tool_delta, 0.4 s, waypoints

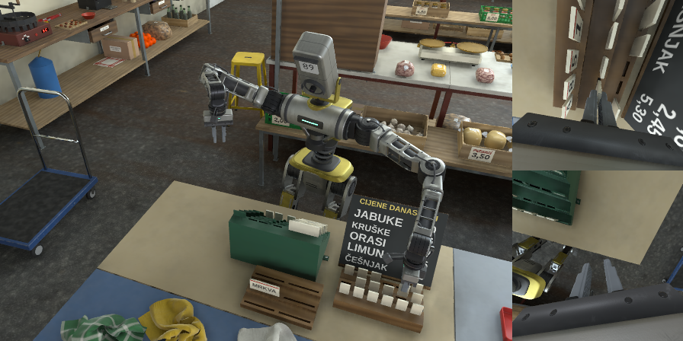R -151 861 1393, -1 100 0, -99 -1 -15, 24. L 504 1140 881, 0 100 0, 35 0 94, 5. Base. Camera 1235, 0 59 81, 100 0 0

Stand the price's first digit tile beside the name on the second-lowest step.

R500500500500500500500 L513504398500501499495 B500500501
